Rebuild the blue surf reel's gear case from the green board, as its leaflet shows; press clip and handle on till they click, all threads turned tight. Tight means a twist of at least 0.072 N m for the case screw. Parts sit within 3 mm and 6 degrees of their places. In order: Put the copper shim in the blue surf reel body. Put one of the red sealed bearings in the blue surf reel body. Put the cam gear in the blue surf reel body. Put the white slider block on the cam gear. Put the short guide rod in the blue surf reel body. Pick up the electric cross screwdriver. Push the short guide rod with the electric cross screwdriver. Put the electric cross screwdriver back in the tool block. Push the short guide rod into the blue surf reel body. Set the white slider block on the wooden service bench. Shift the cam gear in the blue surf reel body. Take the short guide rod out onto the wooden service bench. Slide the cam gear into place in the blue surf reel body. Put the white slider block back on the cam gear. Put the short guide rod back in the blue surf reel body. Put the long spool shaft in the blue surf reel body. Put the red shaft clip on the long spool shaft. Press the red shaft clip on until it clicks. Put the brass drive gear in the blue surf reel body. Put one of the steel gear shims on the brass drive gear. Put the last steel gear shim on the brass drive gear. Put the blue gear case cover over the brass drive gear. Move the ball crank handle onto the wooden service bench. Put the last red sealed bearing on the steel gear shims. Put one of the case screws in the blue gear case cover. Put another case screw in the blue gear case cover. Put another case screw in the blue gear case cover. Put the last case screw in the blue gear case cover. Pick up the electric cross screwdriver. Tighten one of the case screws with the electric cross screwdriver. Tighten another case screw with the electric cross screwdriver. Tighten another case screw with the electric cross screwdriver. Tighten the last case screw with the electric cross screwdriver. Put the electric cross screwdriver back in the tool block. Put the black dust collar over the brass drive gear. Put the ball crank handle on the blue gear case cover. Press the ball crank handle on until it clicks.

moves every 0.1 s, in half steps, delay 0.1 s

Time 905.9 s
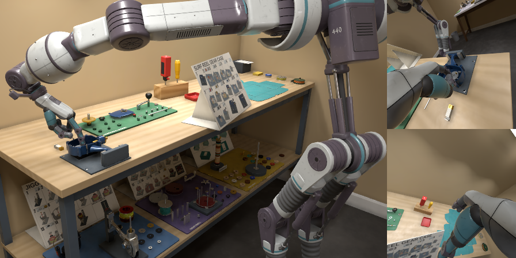C521 R540503693500600500456500590119t521486652i530630654m506630655e645497718 L386632549497600499400497491000t545404617i540364649m508450580e454529520

Li501500501
hold
hold
L502500500
Li500499500
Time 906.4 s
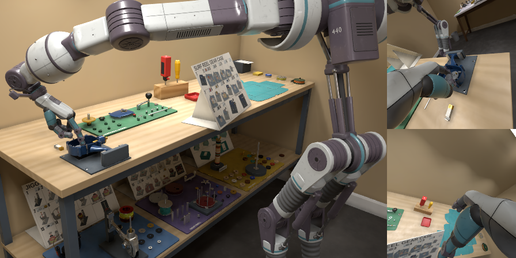C521 R540503693500600500456500590119t521486652i530630654m506630655e645497718 L386632549497600499400497491000t545404617i541364650m508450580e454529521

L502500500i500499499
L504502497i500498499
L503502495i500498499
L503500495i499500500
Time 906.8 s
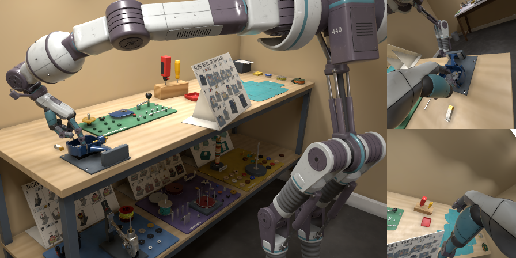C521 R540503693500600500456500590119t521486652i530630654m506630655e645497718 L387632549497600499400497491000t545404617i541363650m508450580e454528520

L504500497
L504500497i500501500
Li500501500
Li500501500
